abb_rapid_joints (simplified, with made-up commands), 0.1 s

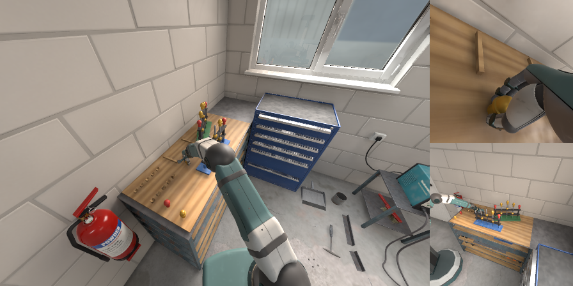R joints -25 60 71 11 0, 704 320 29, 0 1 -100, 91 42 1, 19, tips 15 25 124, 24 59 126, 6 59 126. Torso joints 651. Base. Head -3 41. Camera 25 168 781, 76 -4 -65, -6 -100 0
MoveAbsJ [-25.2,59.8,71.4,11.5,0.4], v10, fine, tool0;
g_MoveTo 18.5;
Set_thumb [14.8,25.4,124.4];
Set_index [23.9,58.6,125.7];
Set_middle [6.1,59.4,125.8];
Set_torso [651.0];
Set_base [0.0,0.0,0.0];
Set_head [-3.4,40.8];

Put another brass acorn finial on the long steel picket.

g_MoveTo 15.4;
Set_thumb [14.8,26.2,124.3];
Set_index [23.9,53.9,125.6];
Set_middle [6.1,58.4,125.3];
